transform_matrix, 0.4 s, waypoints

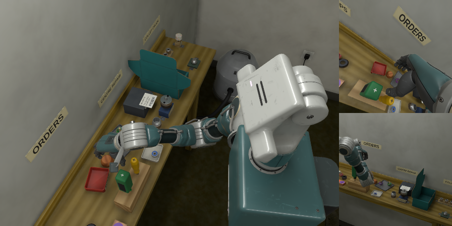R 485 -138 264, 0 -1 -100, 97 -26 1, 73, tips 15 3 124, 21 91 126, 3 91 126, -12 91 122, -28 92 108. Base. Camera 221 311 1185, 8 -59 -81, -99 -12 0
matrix: 0.260 0.966 0.005 0.485 0.966 -0.260 -0.010 -0.138 -0.008 0.007 -1.000 0.264; gripper: 0.073; thumb: 0.015 0.003 0.124; index: 0.021 0.091 0.126; middle: 0.003 0.091 0.126; ring: -0.012 0.091 0.122; little: -0.028 0.092 0.108
base: 0.000 0.000 0.000

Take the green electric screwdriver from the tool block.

matrix: 0.292 0.957 0.001 0.446 0.957 -0.291 -0.011 -0.090 -0.010 0.004 -1.000 0.260
